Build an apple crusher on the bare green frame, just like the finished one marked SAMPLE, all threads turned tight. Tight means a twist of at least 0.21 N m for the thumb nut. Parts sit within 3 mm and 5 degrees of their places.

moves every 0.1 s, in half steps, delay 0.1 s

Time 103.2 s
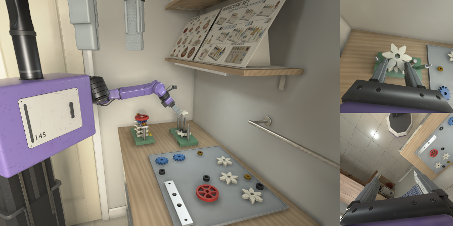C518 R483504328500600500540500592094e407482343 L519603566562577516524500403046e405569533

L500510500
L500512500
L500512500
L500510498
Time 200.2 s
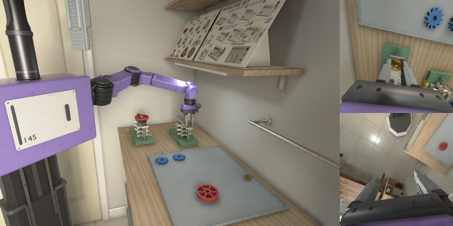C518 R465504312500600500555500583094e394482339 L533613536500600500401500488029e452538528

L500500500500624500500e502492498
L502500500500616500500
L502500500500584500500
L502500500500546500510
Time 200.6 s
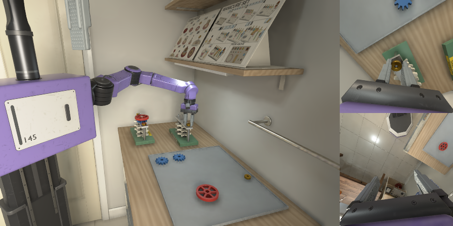C518 R465504312500600500555500583094e394482340 L533613536500600500415500553029e453538527

hold
L502500500500504500500
hold
L498498500500492500500
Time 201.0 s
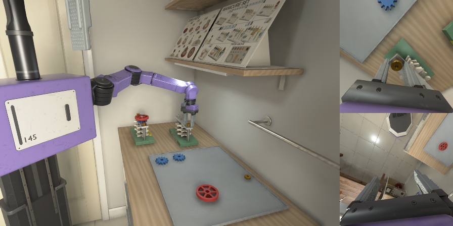C518 R466504312500600500555500583094e394482340 L534613536500600500423500564039e453538527

L498498498500454500500
L498498498500408500500
L500500500500372500500e500500500
L500500500500356500500
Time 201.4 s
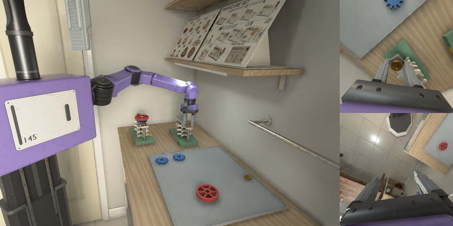C518 R465504312500600500555500583094e394482340 L533613536500600500408500539039e452538528

L500500500500352500500
L500500500500352500500
L500500500500352500500
L500500500500352500500
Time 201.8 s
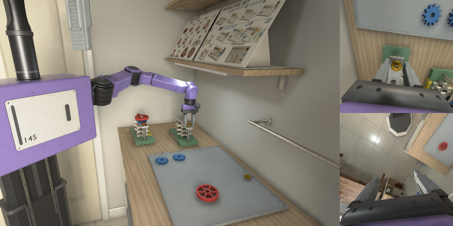C518 R466504312500600500555500583094e394482339 L534613536500600500409500459039e452539528

L500500500500352500500e496506502
L500500500500352500500
L498500500500352500500
L498500500500352500500
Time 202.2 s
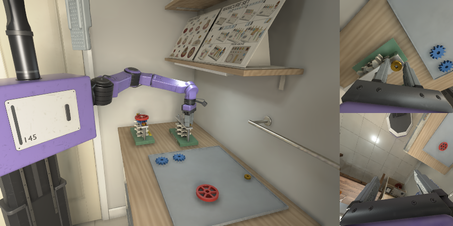C518 R466504312500600500555500583094e394482340 L534613536500600499470500405039e452541528

L498498500500352500500e500506502
L500498500500352502500
L500500500500352502500
L500500500500352500500
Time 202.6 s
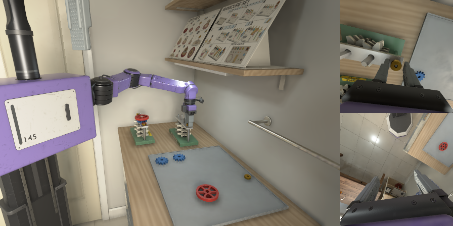C518 R466504312500600500555500583094e393481340 L533613536500600499551500414039e452542528

L500500498500352500500e500506500
L500500500500352500500
L500500500500352502500
L500498500500360500500
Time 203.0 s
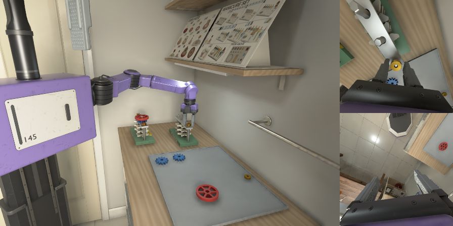C518 R465504312500600500555500583094e394482339 L533613536500600500598500480039e451543528

L500498500500398500500
hold
L498500500500480500500
L500500500500496500485
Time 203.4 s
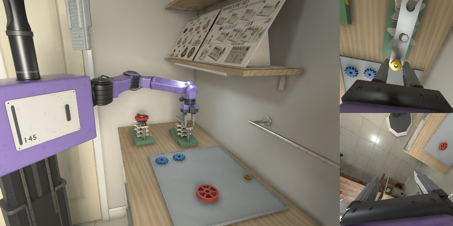C518 R466504312500600500555500583094e394482339 L533613536500600500594500534039e451544528

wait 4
L500500500500500500494
hold
hold
L500500500500546500500
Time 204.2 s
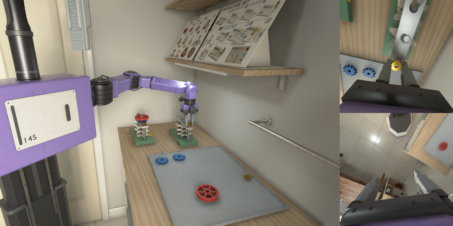C518 R465504312500600500555500583094e394482339 L533613536500600500594500535029e451545528

L500500500500592500500
L500500500500632500500e504488498
L500500498500644500500
L500500498500648500500
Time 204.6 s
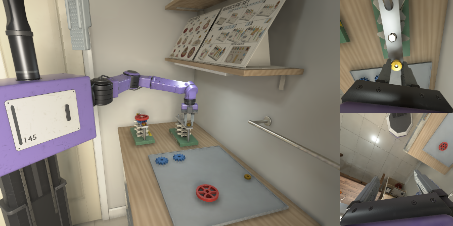C518 R465504312500600500555500583094e394482340 L533613536500600499597500476029e451543528

L502500498500648500500
L502500498500650500500e502484496
L502500498500648498500
L502500498500648498500
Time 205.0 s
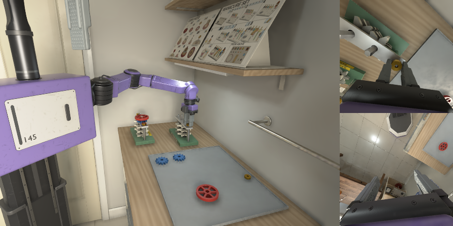C518 R465504312500600500555500583094e394483339 L533613536500600500547500412029e452541528

L502500498500648498500
L502500498500650500500
L502500498500650500500
L502500498500648500500e500488498
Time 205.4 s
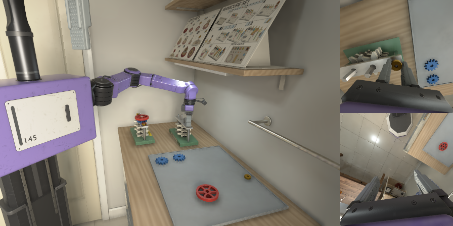C518 R465504312500600500555500583094e394483339 L533613536499600500466500406029e452540528

L502500498498648500500
L502500498498648500500
L502500498498648500500
L500500498500648500500
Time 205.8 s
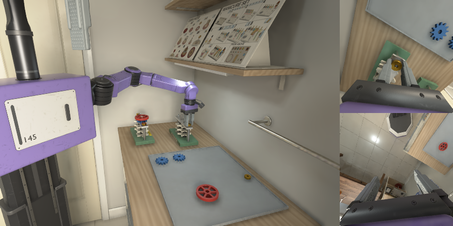C518 R465504312500600500555500583094e394482340 L533613536500600500407500462029e452539528

L500500498500648500500e502490498
L500500498500650500500
L500500498498642500500
L500500498500602500500
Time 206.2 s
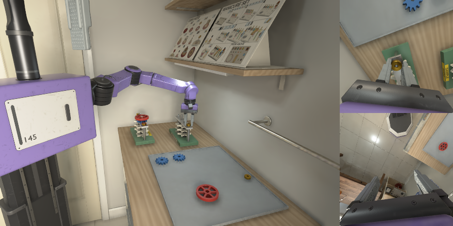C518 R465504312500600500555500583094e394482340 L533613536500600500410500543029e453538527

L500500498500556500510
hold
hold
hold
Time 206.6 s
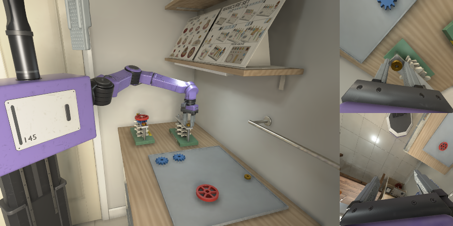C518 R466504312500600500555500583094e394482340 L533614536500600500423500564039e453537527

L500498500498492500500
L500498500498454500500
L500500500500408500500e498500500
L500500500500372500500
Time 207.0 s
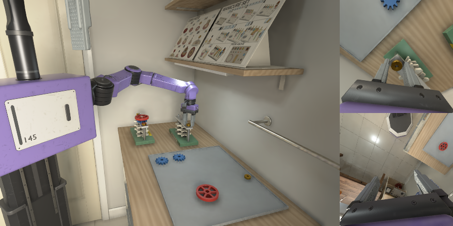C518 R466504312500600500555500583094e394482340 L534613536500600500412500548039e453538527

L500500500500356500500
L500500498500352500500
L500500500500352500500e496506502
L498500500500352500500
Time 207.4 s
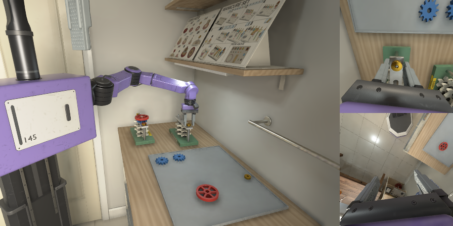C518 R466504312500600500555500583094e394482340 L534614536500600500405500468039e452539528

L498500500500352500500
L500498500500352500500
L500498500500352500500e502502500
L500500500500352500500
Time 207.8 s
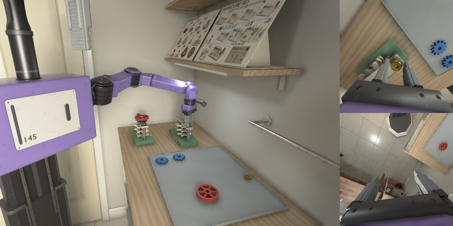C518 R466504312500600500555500583094e393482340 L533613536500600500460500408039e452540528

L500500500500352500500
L500500500500352500500
L500500500500352500500
L500500500500352500500
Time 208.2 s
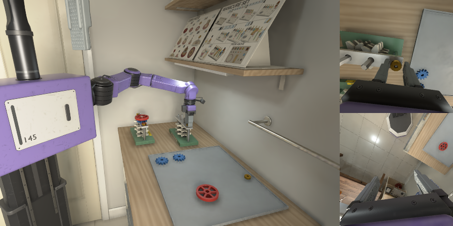C518 R466504312500600500555500583094e394482340 L534613536500600500541500409039e452541528

L498500500500352500500e498508502
L498500500500352502500
L498498498500352502500
L500498498500352500500
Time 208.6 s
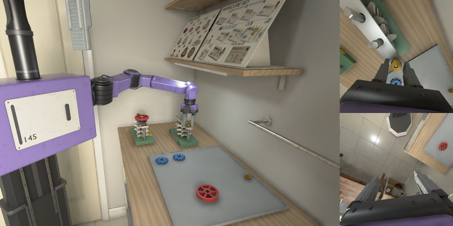C518 R466504312500600500555500583094e393482340 L533614536500600500595500470039e451543528

L500500500500360500500e500506500
L500500500500398500500
L500500500500442500500
hold
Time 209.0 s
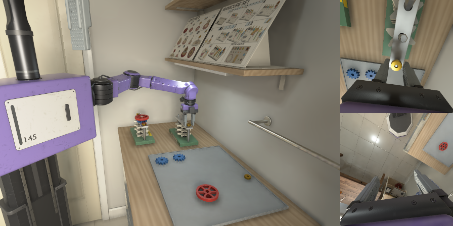C518 R466504312500600500555500583094e394482340 L533614536500600500594500533039e451544528

L500498500500496500485
hold
hold
L500500500
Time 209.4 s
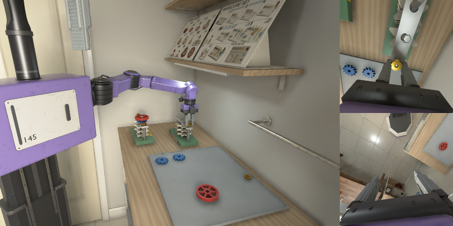C518 R465504312500600500555500583094e394482340 L533613536500600500594500535029e451544528

hold
L500500500500500500494
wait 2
L500500500500546500500
L500500500500594500500
L500500500500632500500
L500500500500644500500
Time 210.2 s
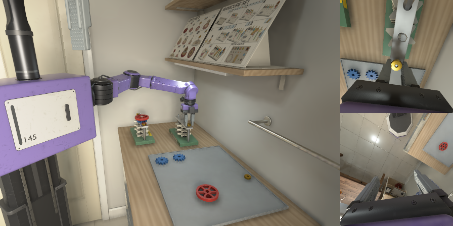C518 R465504312500600500555500583094e394482340 L533613536500600500600500506029e451543528

L502500500500648500500
L502500500500648500500e500488498
L502500500500648498500
L502500500500648498500
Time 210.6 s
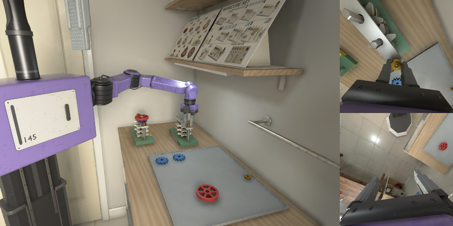C518 R465504312500600500555500583094e393482340 L533614536499600500572500431029e452542528

L502500500500648498500
L502500500500650498500e502486498
L502500498500650500500
L502500498500650500500
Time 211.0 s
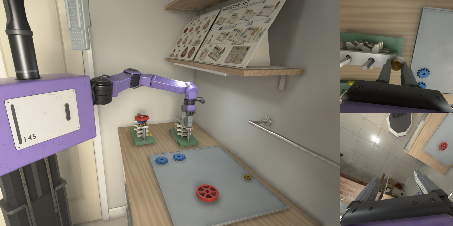C518 R465504312500600500555500583094e393482340 L533614536500600500497500400029e452540528

L502500498500648500500
L502500498498648500500
L502500496498648500500
L502500496498648500500e504488496
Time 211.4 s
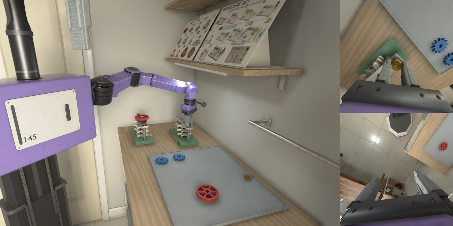C518 R465504312500600500555500583094e394482340 L533614536500600500424500435029e452539528

L502500496500648500500
L502500496500648500500
L500500496500650500500
L500500496498642500500
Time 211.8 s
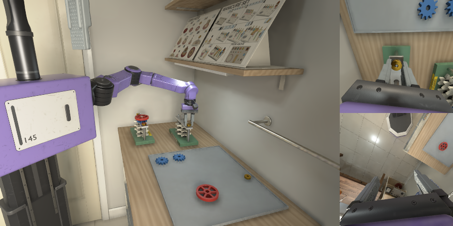C518 R465504312500600500555500583094e394483339 L533614536500600501401500513029e453538527

L500500496498602500500
L500500496498556500510
hold
hold
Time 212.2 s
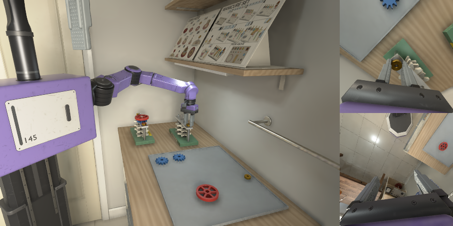C518 R466504312500600500555500583094e394483339 L534614536500600500423500563039e453538527

hold
L498500500500492500500
L498500500500454500500e502496500
L498500500500408500500
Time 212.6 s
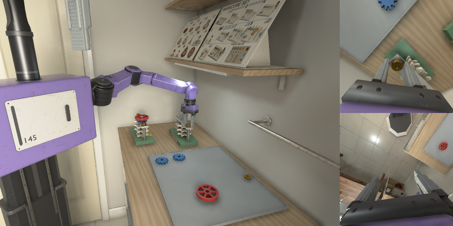C518 R466504312500600500555500583094e394483339 L534614536500600500422500562039e453538527

L500498500500372500500
L500500500500356500500
L500500500500352500500
L500500500500352500500e502502500
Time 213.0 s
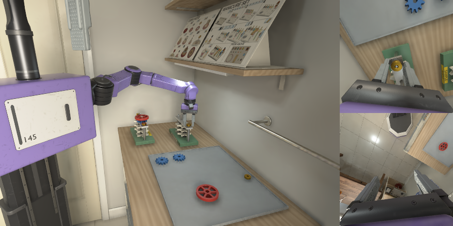C518 R465504312500600500555500583094e393482340 L533614536500600500400500499039e452539528

L500500500500352500500
L500498500500352500500
L500498500500352500500
L500498500500352500500
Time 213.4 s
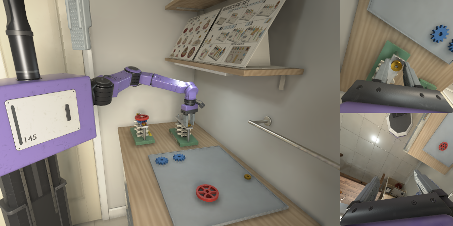C518 R466504312500600500555500583094e394482340 L533614536500600500434500425039e452539528

L500500500500352500500
L500500500500352500500e502504500
L498500500500352500500
L498500500500352500500
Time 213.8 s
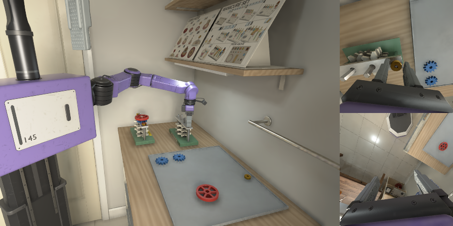C518 R466504312500600500555500583094e394482339 L534614536500600500511500401039e452541528

L498500498500352500500
L500500500500352500500
L500500500500352500500
L500500500500352500500e502504500
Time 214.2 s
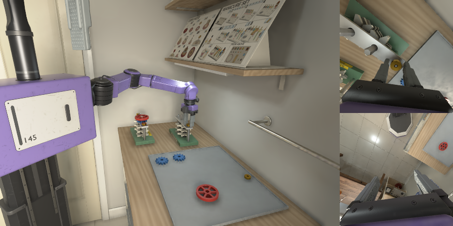C518 R466504312500600500555500583094e394483339 L533614536500600500581500442039e451543528

L500500500500352500500
L500498500500360500500
L500498500500398500500
hold
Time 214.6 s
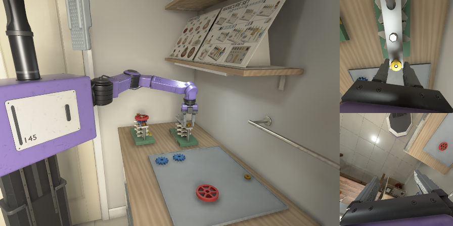C518 R466504312500600500555500583094e394482339 L534614536500600500598500519039e451544528

L498500500500480500500
L500500500500496500485
hold
hold
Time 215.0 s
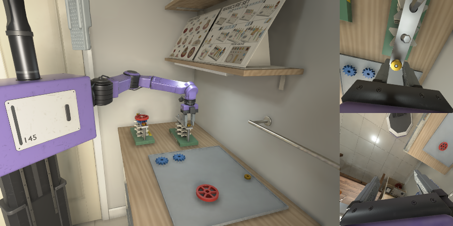C518 R465504312500600500555500583094e394482339 L533614536500600500594500535029e451544528

hold
L500500500500500500493
L500500500500500500504
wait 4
L500500500500546500500
L500500500500592500500
L500500500500632500500
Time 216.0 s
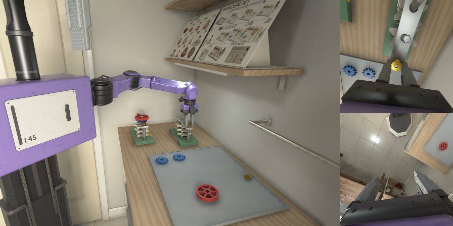C518 R465504312500600500555500583094e394482339 L533614536500600500597500524029e451544528

L500500500500644500500
L500500500500648500500e504488498
L502500500500648500500
L502500498500648500500
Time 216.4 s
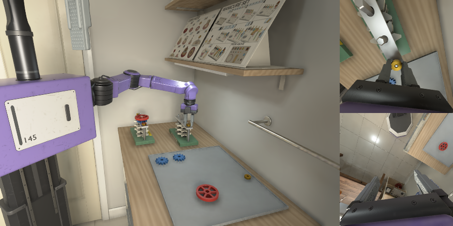C518 R465504312500600500555500583094e394482340 L533614536500600500585500447029e451542528

L502500498500648500500
L502500498500650500500e500488498
L502500498500650498500
L502500498500650498500
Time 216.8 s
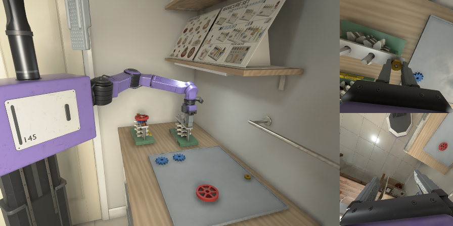C518 R465504312500600500555500583094e393482340 L533614536500600500518500402029e452541528

L502500498500648500500
L502500498500648500500e504486496
L502500498500648500500
L502500498500648500500
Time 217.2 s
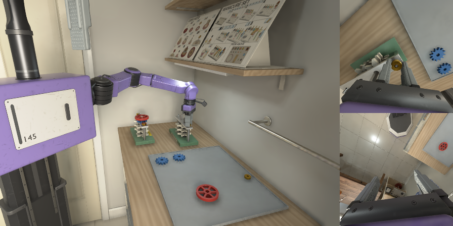C518 R465504312500600500555500583094e394482340 L533614536500600500439500421029e452539528

L502500498500648500500
L500500498498648500500
L500500498498648500500
L500500498498648500500e502492498
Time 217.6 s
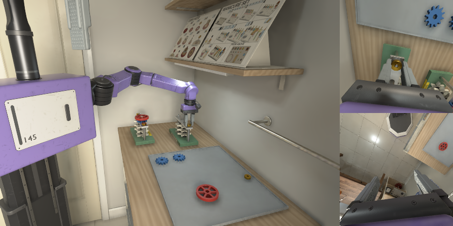C518 R465504312500600500555500583094e394482339 L533614536500600500400500493029e453538528

L500500498500642500500
L500500498500602500500
L500500498500558500510
L500500498500520500509
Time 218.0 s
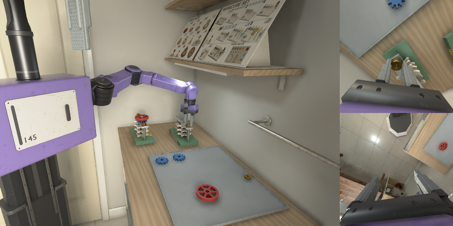C518 R465504312500600500555500583094e394482339 L533614536500600500420500560029e453537527

hold
hold
L500500500500492500500
L500500500500454500500
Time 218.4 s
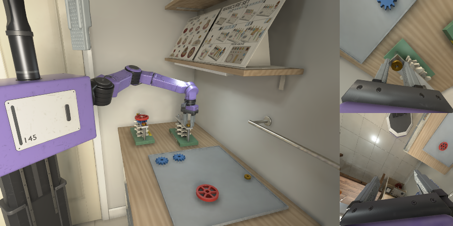C518 R466504312500600500555500583094e394482339 L534614536500600500423500564038e453537527

L500500500500408500500
L500500500500372500500e500502500
L500498500500356500500
L500498500500352500500
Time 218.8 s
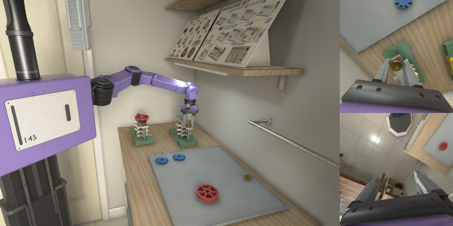C518 R466504312500600500555500583094e394482339 L534614536499600500402500520038e453538527

L500498498500352500500
L498500500500352500500
L498500500500352500500e496504502
L498500500500352500500
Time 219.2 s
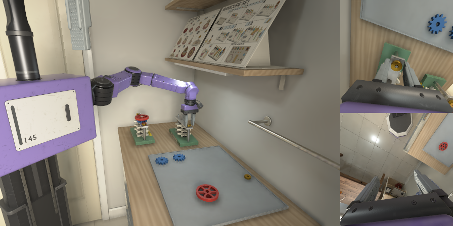C518 R466504312500600500555500583094e394483339 L533614536499600500419499441038e452540528

L500500500500352500500
L500500498500352500500
L500500500502352500500
L500500500502352500500e496506502
